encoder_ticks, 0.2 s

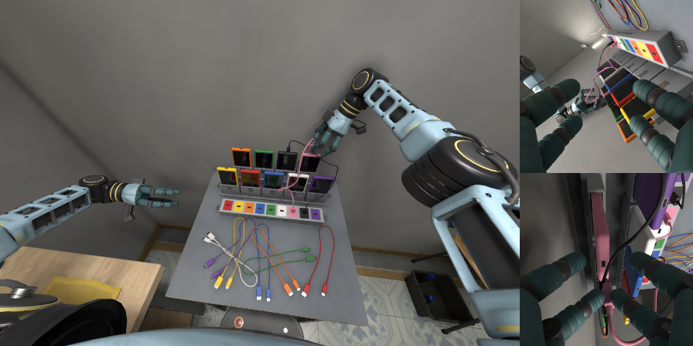R joints 91 12 -83 25 108 -94 -165, 625 -131 232, -11 39 -92, -99 -2 11, 35, tips 19 -25 131, 19 27 131, -19 10 131, -19 -9 130. L joints 12 76 -37 77 160 -83 -152, 406 333 150, 11 -97 -21, 58 23 -78, 43, tips 19 30 131, 19 -29 131, -19 -30 131, -19 30 131. Torso joints 745. Base. Camera 132 12 623, 66 8 -75, 13 -99 0
3080,2179,1100,2337,3275,982,175,35,19,-25,131,19,27,131,-19,10,131,-19,-9,130,2189,2908,1631,2927,3872,1106,319,43,19,30,131,19,-29,131,-19,-30,131,-19,30,131,745,0,0,2048

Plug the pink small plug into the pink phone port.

3079,2149,1097,2264,3266,977,132,38,19,-28,131,19,27,131,-19,-9,122,-19,11,121,2195,2902,1630,2922,3867,1104,324,43,19,30,131,19,-30,131,-19,-30,131,-19,30,132,745,0,0,2048
